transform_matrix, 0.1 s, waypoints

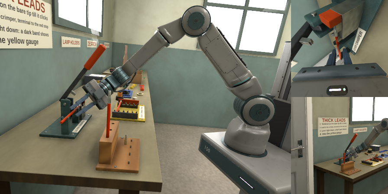R 689 -182 71, 78 36 -51, -60 19 -78, 20. Base. Camera 668 482 312, -33 -91 -26, -94 32 10
matrix: 0.182 -0.601 0.778 0.689 -0.913 0.191 0.360 -0.182 -0.365 -0.776 -0.515 0.071; gripper: 0.020
base: 0.000 0.000 0.000

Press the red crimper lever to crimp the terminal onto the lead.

matrix: 0.130 -0.652 0.747 0.600 -0.918 0.205 0.339 -0.226 -0.374 -0.730 -0.573 0.131; gripper: 0.021
base: 0.000 0.000 -0.001
